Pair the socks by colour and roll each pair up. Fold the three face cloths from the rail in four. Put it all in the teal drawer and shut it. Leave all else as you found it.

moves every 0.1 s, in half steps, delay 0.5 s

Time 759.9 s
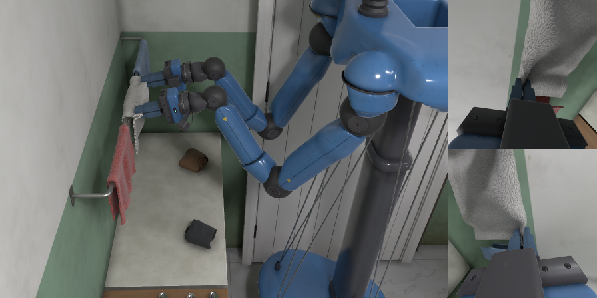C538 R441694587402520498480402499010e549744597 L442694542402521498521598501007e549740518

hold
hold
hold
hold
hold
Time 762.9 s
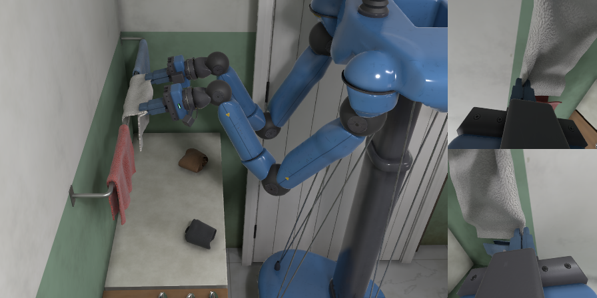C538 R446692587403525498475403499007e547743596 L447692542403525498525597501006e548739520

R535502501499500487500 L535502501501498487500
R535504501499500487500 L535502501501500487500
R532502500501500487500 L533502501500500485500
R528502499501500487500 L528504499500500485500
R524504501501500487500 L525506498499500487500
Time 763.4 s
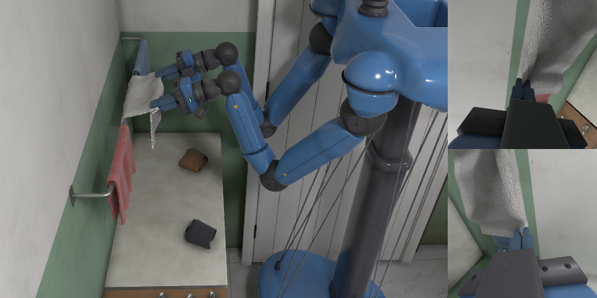C538 R454690587407536498464407499007e543741595 L455690543406535499535594500006e546737522

R522512500501500487500 L522512500499500487500
R518520501499500487500 L518518501499500487500
R516532502499500487500 L514530503502500488500
R515542505500500489500 L515542505502500488500
R512550504500500489500 L515550505500500489500
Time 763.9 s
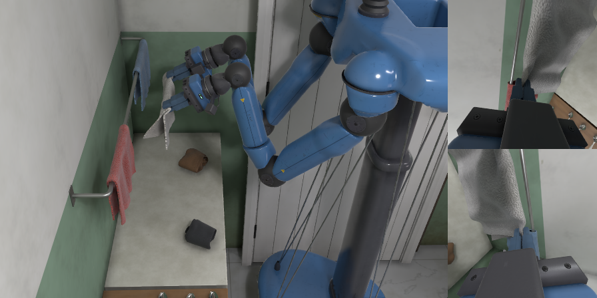C538 R463691587411546498454411499007e541739593 L464691543412547499547588501006e545736525

R510554504500500489500 L512556504500500489500
R508556503500500489500 L508558503500500489500
R505556502501500491500 L503556503500500489500
R502558504501500491500 L499558503501500491500
R495562504501500493500 L495562504501500491500
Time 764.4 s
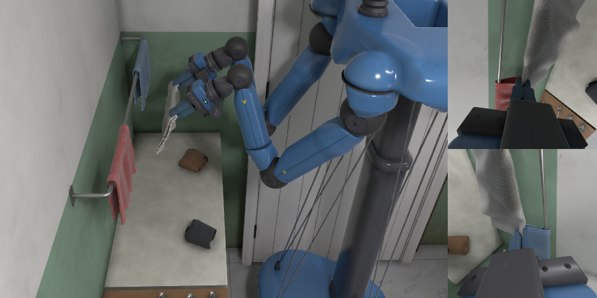C538 R468699587417556498444417499007e543741594 L468699543417556499556583501006e547737525

R491566504500500494500 L491566504500500494500
R487570505500500494500 L488570503500500494500
R483574505500500494500 L484574504501500493500
R482576503500500494500 L483576505501500493500
R482574503500500494500 L480576504500500494500
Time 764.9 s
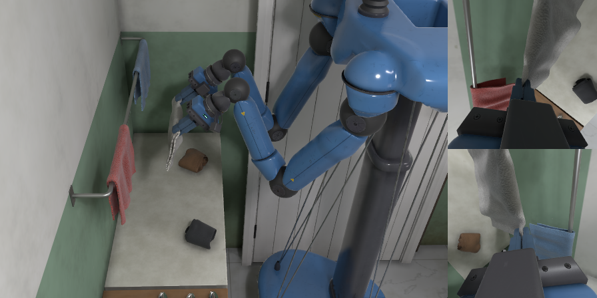C538 R469715588422563498437422499007e553746597 L469715544422563499563578501006e554742520

R480572504500500496500 L480572504500500496500
R480566504500500496500 L482566503500500496500
R484560502500500496500 L484560502500500496500
R486550503 L486550502500500496500
R490540502501500497500 L488538503
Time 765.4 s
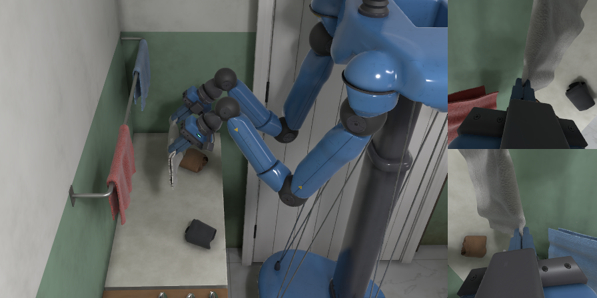C538 R464735590426568498432426499007e564750600 L465735545426568498568574502006e560746515

R496522500 L494520502
R500506500 L500506500
hold
hold
hold
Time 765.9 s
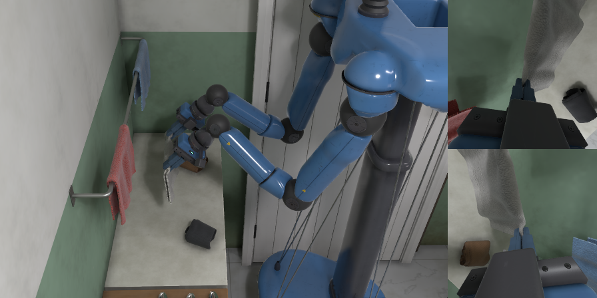C538 R460752591429570499430429499007e569752601 L460752546429571498571571502006e563748513

hold
hold
hold
hold
hold
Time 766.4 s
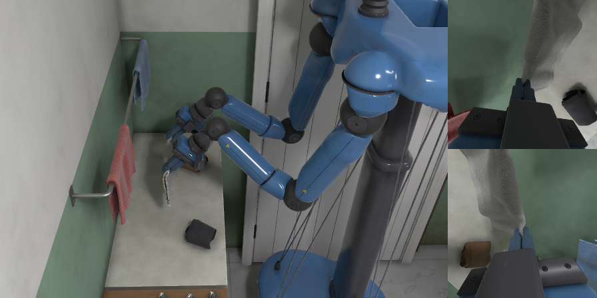C538 R459753591429571499429429498007e569752601 L460753546429570498570571502006e564748512

hold
hold
hold
hold
hold
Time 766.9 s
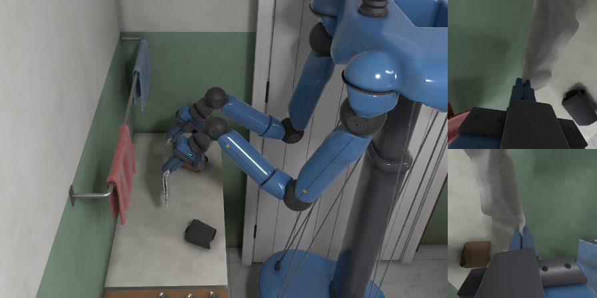C538 R459753591429571499429429498007e569752601 L460753546429571498570571502006e564748512

hold
hold
hold
hold
hold
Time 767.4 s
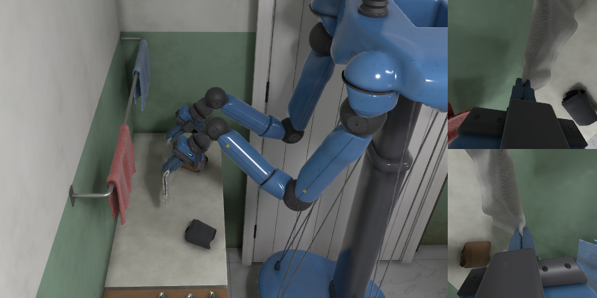C538 R459753591429571499429429498007e569752601 L460753546429571498570571502006e564748512

hold
hold
hold
hold
hold
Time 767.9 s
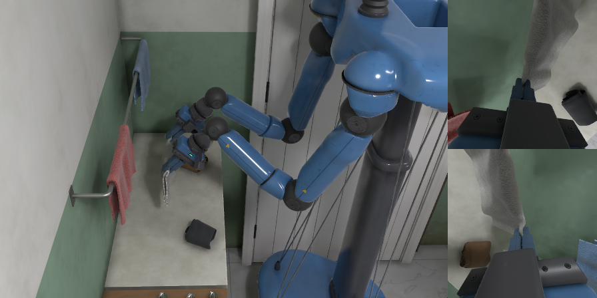C538 R459753591429571499429429498007e569752601 L460753546429571498570571502006e564748512

hold
hold
R494514500 L494516500
R488532503 L490532502
R484544504 L486544502
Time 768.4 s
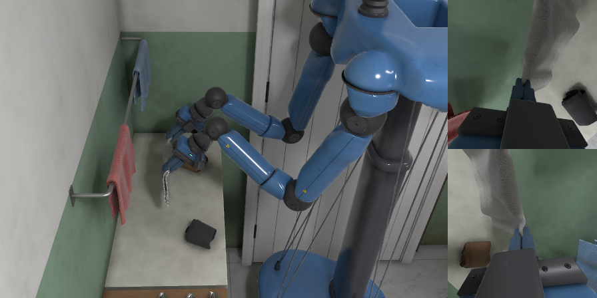C538 R459753591429571499429429498007e569752601 L460753546429571498570571502006e564748512

R484548504 L484548502
R487548505 L488550503
R493546503 L494546502
R503542501 L503540501
R512536502 L509536501
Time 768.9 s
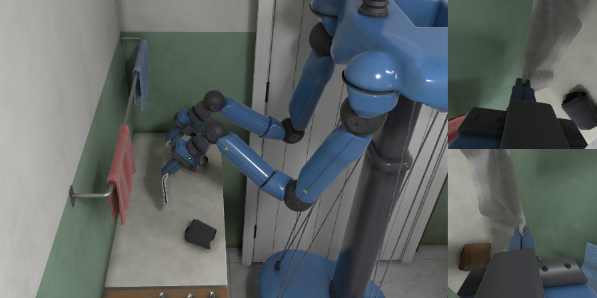C538 R457758591429571499429429498007e570752601 L458758547429570498570571502006e564748512

R520532501 L520534501
R526532500499500503500 L528532499
R532534500 L530532500501500502500
R533532501 L533532501
R533532501501500502500 L533532501499500503500
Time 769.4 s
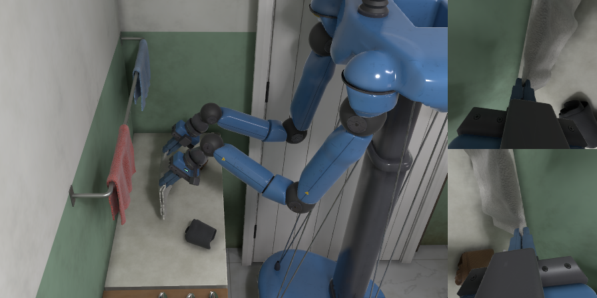C538 R456771592429571499429429498007e572752602 L456771547429571498571571502006e565749511

R535534501 L533536501
R537536500499500503500 L537538500501500502500
R537536500 L539536499
R539536501501500502500 L539534501501502502500
R541534500501500502500 L539534501499500503500
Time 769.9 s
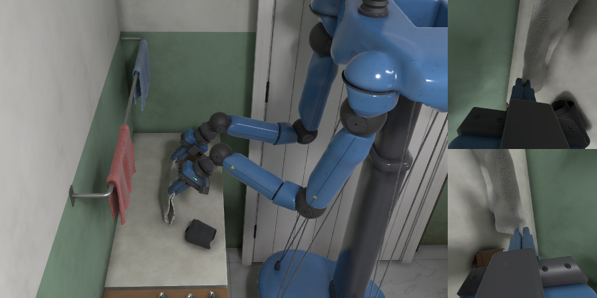C538 R463780592428570499430428498007e582754603 L464780547428570499570572502006e573751508

R539532499499500503500 L539532501499500503500
R535528501499500503500 L535528501
R533526501 L532526500
R531526502501500502500 L532526500501500502500
R530524500 L533524501
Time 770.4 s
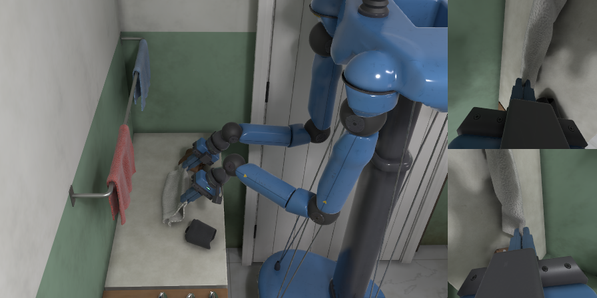C538 R473790592427568499432427498007e594754605 L474790547427568499568573501006e582753503

R532522500499500503500 L532522500501500502500
R530520500 L529520501
R529520501501500502500 L529520501499500503500
R526518500501500502500 L526518500
R524516501499500503500 L524516501
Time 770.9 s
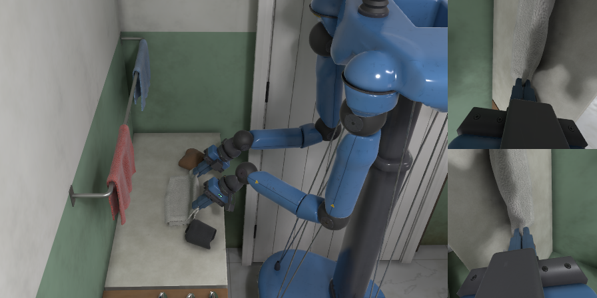C538 R483798592425566499434425498007e604753607 L484798548425566499566575501006e589754499

R520512501 L520514501
R515510500 L515512500501500502500
R509506501 L509506501
hold
R500500500
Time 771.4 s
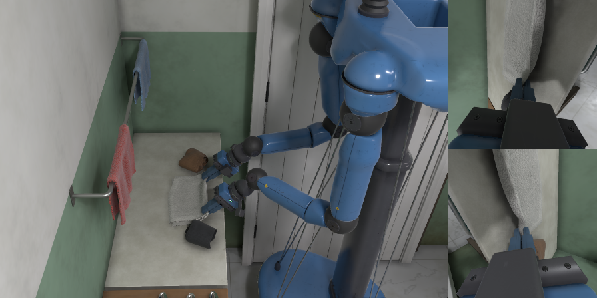C538 R491803593424565499435424499007e612751609 L491803548424565498565576501006e594754495

hold
hold
hold
hold
hold
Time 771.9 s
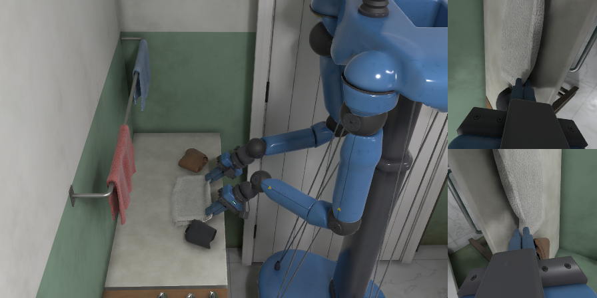C538 R493805593424565498435424499007e615750609 L494805548423564499564577501006e595754493

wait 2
R497498499500500500510 L499498498500500500510
R497496499501500502507 L497496499500500500508
R497496499
R498496501500500500513 L496496502500500500515
R496496500 L496496500
R498496501500500500508 L497494499500500500508
R507494501499500498500 L506494500499500498500
R518492501501500497500 L518494501
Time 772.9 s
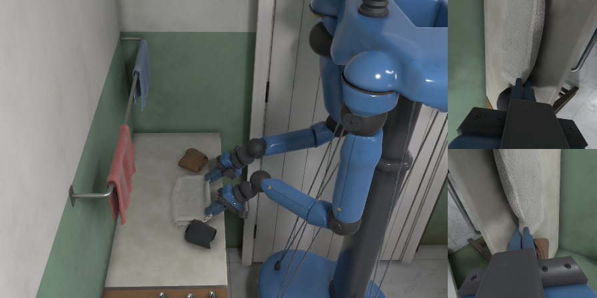C538 R493804593423564499436423499007e615750609 L494804548423564499564577501011e595754493

R523490499501500497500 L526492500501500497500
R528492499500500496500 L528490499500500496500
R526492500 L524492501
R520494501499500498503 L520494501499500498503
R511496500 L511496500
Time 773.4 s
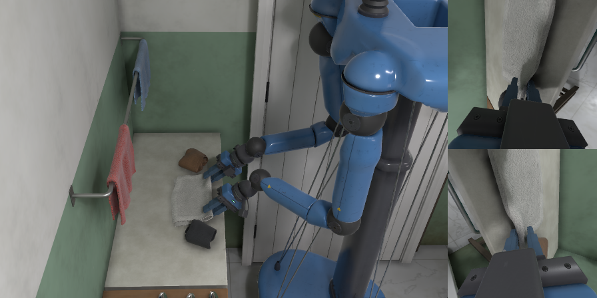C538 R493803593424565498435424499022e615750609 L494803548424565499565576501022e595754493

hold
hold
hold
hold
R498492501498504496500 L500488496
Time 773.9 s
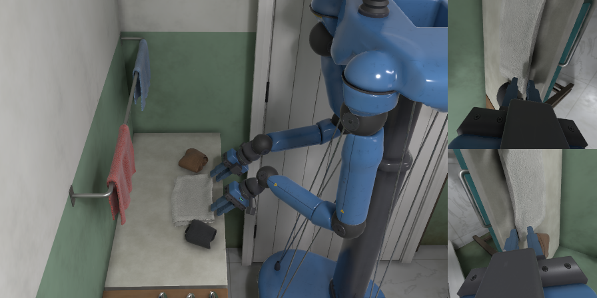C538 R500801593425567498433425499022e620748611 L501801548425567498567575501022e598754490

R496484502496508491503 L502476488502500499503
R496476502493512488500 L502468484
R496474502493512488500 L501462482500500500504
R494474502490514487500 L503458481
R493476503490516487500 L502456480
R493480503490516487500 L501454476
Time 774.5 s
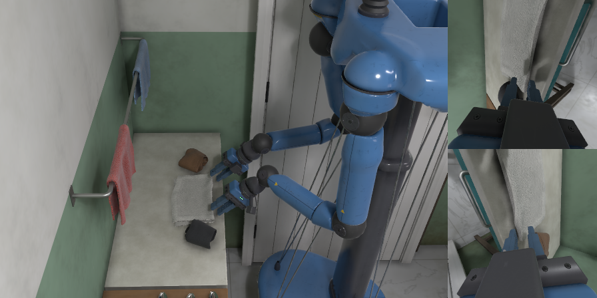C538 R500800593427568499432427501025e620748611 L501799547425567499567575501025e598754490

R493486503490518487503 L500454474500500500503
R493494503489520485500 L497452471
R490498502490522487500 L493450466499500503500
R488500503488526488500 L487446458
R486502502488528488503 L483444453500498504500
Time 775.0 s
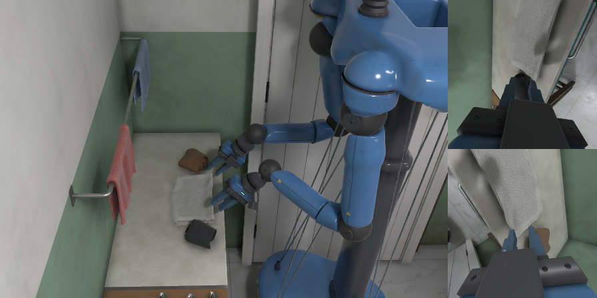C538 R498793593436577502425436516028e615750610 L501788542426567499567574501029e601753487

R484504502488530486500 L477442449499498509500
R484504502488532486500 L471442445499500509504
R484504502486532488500 L468442444499500509500
R482502503486532488500 L467440442499500509505
R482504503488532488500 L467442440500500511500
